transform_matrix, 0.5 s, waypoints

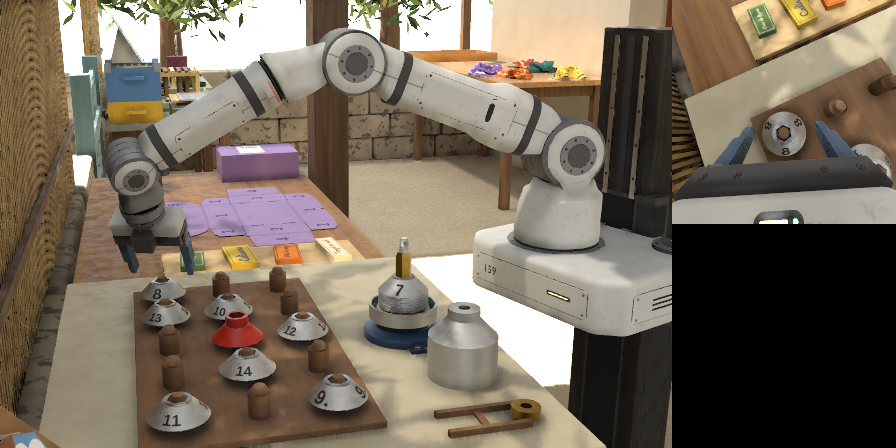R 659 -325 63, -32 -38 -87, -77 64 0, 89. Camera 1128 961 511, -52 -81 -27, -84 54 -1
matrix: -0.554 -0.770 -0.317 0.659 -0.670 0.638 -0.378 -0.325 0.494 0.003 -0.870 0.063; gripper: 0.089

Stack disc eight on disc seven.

matrix: -0.542 -0.783 -0.307 0.661 -0.681 0.622 -0.386 -0.327 0.493 -0.001 -0.870 0.021
